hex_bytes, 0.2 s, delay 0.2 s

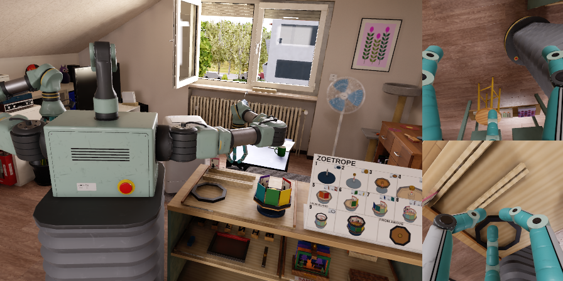R 147 565 1297, 0 100 -1, 6 -1 -100, 23, tips 0 -19 146, 17 10 146, -17 10 146. L -592 426 1112, 0 100 0, 100 0 10, 142, tips 0 82 147, 71 -41 147, -71 -41 147. Base. Camera 1588, 2 34 94, 100 -6 0

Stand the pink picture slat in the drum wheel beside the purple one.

65C64A84980B80893AD79800800800800800800800800800800800800800800800000800800800800800800800800800800800800
